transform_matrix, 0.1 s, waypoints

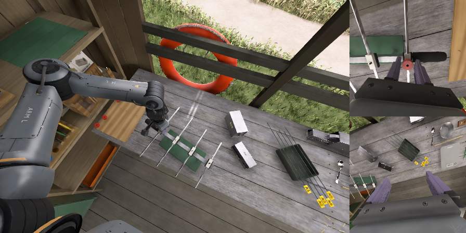R 538 -525 488, 1 1 -100, -10 -100 -1, 94. L 425 198 124, 0 0 -100, 41 91 0, 36. Base. Camera 217 25 800, 40 18 -90, 40 -91 0
right matrix: 0.995 -0.099 0.014 0.538 -0.100 -0.995 0.006 -0.525 0.014 -0.008 -1.000 0.488; gripper: 0.094
left matrix: -0.910 0.414 0.001 0.425 0.414 0.910 0.003 0.198 0.000 0.003 -1.000 0.124; gripper: 0.036
base: 0.000 0.000 0.000

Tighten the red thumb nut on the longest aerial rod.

right matrix: 0.995 -0.100 0.014 0.538 -0.100 -0.995 0.007 -0.524 0.014 -0.008 -1.000 0.487
left matrix: -0.985 0.170 0.000 0.425 0.170 0.985 0.001 0.198 0.000 0.001 -1.000 0.124; gripper: 0.016
